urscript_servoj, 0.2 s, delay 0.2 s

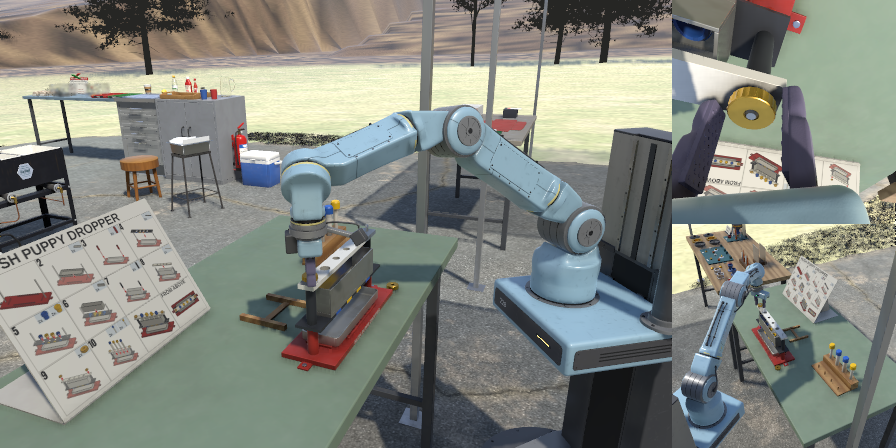R joints -8 49 13 57 -37 90 -3, 691 148 184, -1 -1 -100, 8 100 -1, 43. Torso joints 514. Camera 798 1012 596, -17 -93 -33, -98 19 -2
servoj([-0.1311, 0.8510, 0.2279, 1.0020, -0.6453, 1.5740, -0.0552])
rq_move(102)
set_torso([0.514])

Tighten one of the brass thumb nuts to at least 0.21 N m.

servoj([-0.0380, 0.8078, 0.3914, 1.1256, -0.7456, 1.5061, -0.8323])
